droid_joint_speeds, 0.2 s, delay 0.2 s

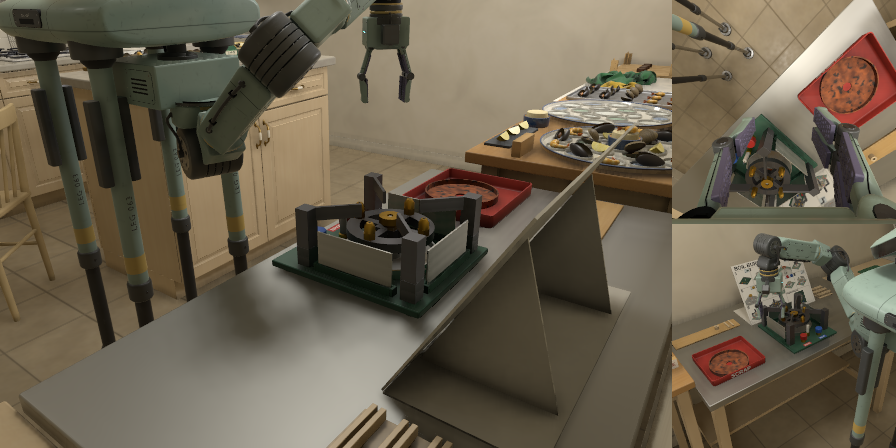R joints 19 122 -57 104 -49 109 -37, 472 265 248, 0 0 -100, 66 75 0, 70. Torso joints 553. Base. Camera 1114 -643 445, -60 70 -40, 76 64 -2

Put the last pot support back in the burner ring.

done
